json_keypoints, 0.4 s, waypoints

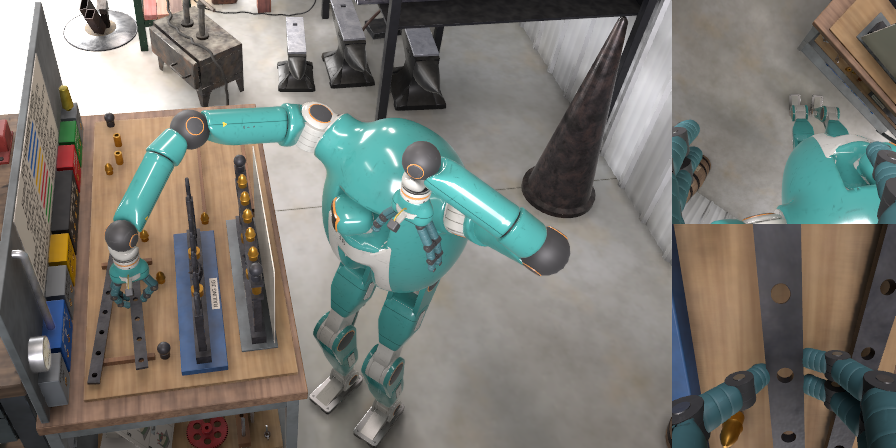R 586 -340 918, 0 0 -100, 80 -60 0, 21, tips 0 -18 144, 12 20 146, -12 20 145. L 276 207 1276, 0 0 -100, 0 -100 0, 126, tips 0 75 145, 12 -74 147, -12 -74 147. Base. Camera 1212 689 2446, -55 -39 -73, -63 78 6
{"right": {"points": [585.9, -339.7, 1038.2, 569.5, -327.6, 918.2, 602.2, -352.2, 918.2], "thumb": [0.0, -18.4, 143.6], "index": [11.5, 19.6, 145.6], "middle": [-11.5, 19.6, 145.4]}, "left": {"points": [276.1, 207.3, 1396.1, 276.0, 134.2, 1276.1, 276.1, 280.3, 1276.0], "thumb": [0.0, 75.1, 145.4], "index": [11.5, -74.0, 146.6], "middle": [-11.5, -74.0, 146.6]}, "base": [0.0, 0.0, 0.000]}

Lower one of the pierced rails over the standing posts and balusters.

{"right": {"points": [543.8, -311.1, 1172.0, 534.7, -304.6, 1051.8, 555.1, -320.7, 1052.2], "thumb": [0.0, 20.6, 118.0], "index": [11.5, -14.3, 128.4], "middle": [-11.5, -14.4, 128.3]}, "left": {"points": [276.0, 207.8, 1395.4, 275.9, 134.6, 1275.5, 275.9, 280.7, 1275.4]}, "base": [-0.1, -0.1, 0.000]}
